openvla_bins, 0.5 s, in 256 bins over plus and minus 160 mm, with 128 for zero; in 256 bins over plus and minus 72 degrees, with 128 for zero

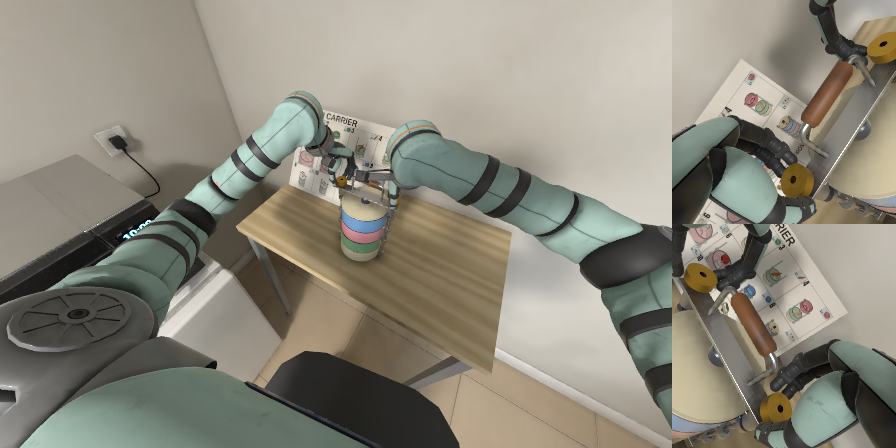R 132 -57 518, 2 66 75, 25 -73 64, 30, tips 11 18 105, 20 59 105, 5 62 106. L 13 -115 571, 0 66 75, -72 52 -45, 29, tips 14 -18 104, 20 -60 105, 5 -59 105. Base. Head 20 47. Camera 592, -1 -66 -75

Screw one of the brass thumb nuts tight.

129 128 127 128 95 90 21 129 136 126 127 125 127 128 124 127 128 128 128 128 95 90 27 128 123 127 127 130 128 128 131 127 128 128 128 128 128
